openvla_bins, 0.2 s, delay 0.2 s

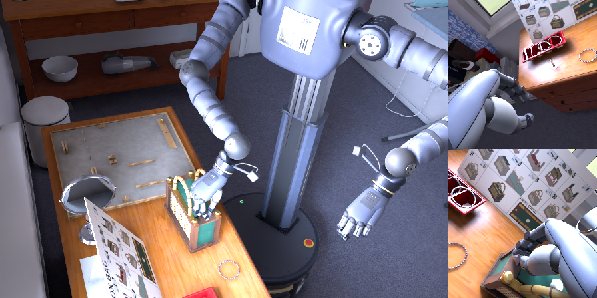R -48 190 1359, -5 80 60, -81 32 -50, 0, tips 17 44 124, 23 53 125, 6 52 125, -10 42 58, -22 41 53. L 324 211 1207, -10 74 66, 73 -40 55, 21, tips 15 -29 125, 24 -65 125, 6 -65 125, -10 -40 66, -21 -39 59. Base. Camera 1202, 9 -74 -67

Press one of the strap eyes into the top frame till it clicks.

128 130 130 128 128 128 0 128 129 127 128 128 128 128 128 128 128 129 127 128 128 128 128 128 128 128 128 128 56 128 128 128 128 128 128 128 128 128 128 128 128 128 128 128 128 128 128
